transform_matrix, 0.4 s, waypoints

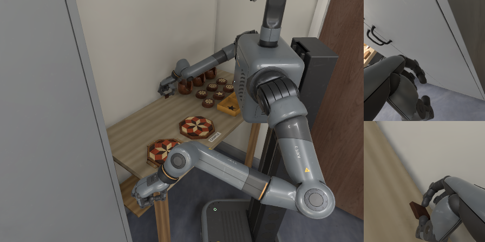R 451 -506 52, 0 0 -100, 98 -20 0, 9, tips 17 28 108, 25 61 109, 6 45 64, -13 42 57. L 446 363 172, 0 1 -100, -98 -18 -1, 13, tips 17 -26 108, 26 -67 109, 6 -44 74, -13 -40 67. Base. Camera 331 872 868, 2 -80 -59, -100 -1 -1
right matrix: 0.200 0.980 -0.003 0.451 0.980 -0.200 -0.005 -0.506 -0.005 -0.002 -1.000 0.052; gripper: 0.009; thumb: 0.017 0.028 0.108; index: 0.025 0.061 0.109; middle: 0.006 0.045 0.064; ring: -0.013 0.042 0.057
left matrix: 0.179 -0.984 0.004 0.446 -0.984 -0.179 0.011 0.363 -0.010 -0.006 -1.000 0.172; gripper: 0.013; thumb: 0.017 -0.026 0.108; index: 0.026 -0.067 0.109; middle: 0.006 -0.044 0.074; ring: -0.013 -0.040 0.067
base: 0.000 0.000 0.000

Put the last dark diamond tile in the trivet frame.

right matrix: -0.108 0.994 -0.006 0.467 0.994 0.108 0.002 -0.434 0.002 -0.006 -1.000 0.052; gripper: 0.000; thumb: 0.018 0.035 0.105; index: 0.024 0.054 0.106; ring: -0.013 0.041 0.057
left matrix: 0.163 -0.987 0.007 0.446 -0.987 -0.163 0.010 0.363 -0.009 -0.009 -1.000 0.172; index: 0.025 -0.067 0.109; middle: 0.006 -0.044 0.075; ring: -0.013 -0.040 0.066
